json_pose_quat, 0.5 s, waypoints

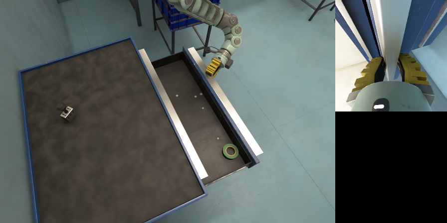R 153 234 64, 84 45 -32, -28 -15 -95, 25. Camera 550 691 820, -17 -42 -89, -92 40 -2
{"arm": {"position": [0.153, 0.234, 0.064], "rotation": [0.501, -0.696, 0.419, -0.298], "gripper": 0.025}}

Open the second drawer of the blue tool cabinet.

{"arm": {"position": [0.124, 0.240, 0.066], "rotation": [0.491, -0.705, 0.419, -0.292], "gripper": 0.004}}
